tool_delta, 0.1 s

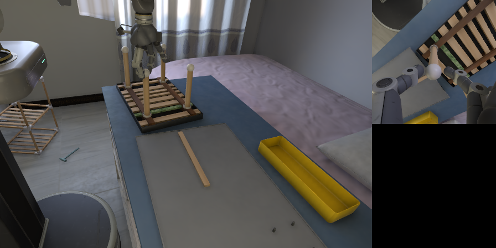R -134 345 832, 0 100 0, 30 0 95, 41, tips 0 -33 176, 30 124 157, 0 31 178, -30 124 157. Base. Camera 1366, 4 57 82, 100 -7 0

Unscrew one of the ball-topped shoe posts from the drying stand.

R500499500500499554501t500499500i500500500m500500500r500500500 B500500500
